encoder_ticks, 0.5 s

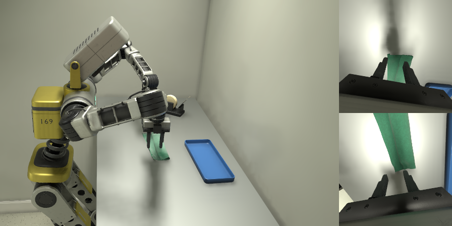R joints 120 25 -115 115 -69 70 -9, 362 -70 71, 0 0 -100, 100 -2 0, 42. L joints 124 42 -121 122 -73 72 -22, 363 158 70, 1 0 -100, 100 -4 1, 42. Torso joints 368. Base. Camera 135 -1322 795, 20 89 -41, 98 -18 9
3416,2336,736,3354,1264,2841,1940,42,3456,2530,673,3435,1219,2868,1794,42,368,0,0,2048

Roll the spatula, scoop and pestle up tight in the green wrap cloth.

3416,2337,735,3355,1264,2840,1940,42,3449,2510,677,3459,1215,2853,1853,42,368,0,0,2048
